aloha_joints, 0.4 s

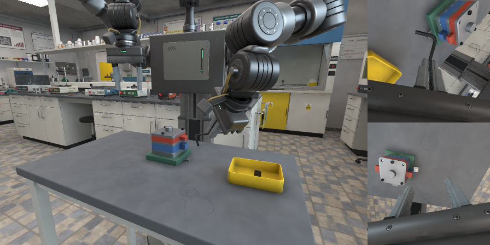R joints 130 15 -115 118 -60 28 -3, 441 -110 243, 0 0 -100, 26 -97 0, 60. L joints 98 28 -113 82 -70 51 -87, 487 173 123, -52 -41 -75, -60 -45 66, 4. Torso joints 757. Camera 987 234 267, -94 -27 -23, -27 96 0
[1.712, 0.481, -1.965, 1.425, -1.214, 0.894, -1.524, 0.04, 2.261, 0.255, -2.009, 2.053, -1.047, 0.481, -0.054, 0.55, 0.757]

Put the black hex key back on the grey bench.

[1.835, 0.194, -2.202, 1.420, -1.108, 0.523, -2.001, 0.00, 2.261, 0.254, -2.008, 2.052, -1.046, 0.481, -0.054, 0.55, 0.757]
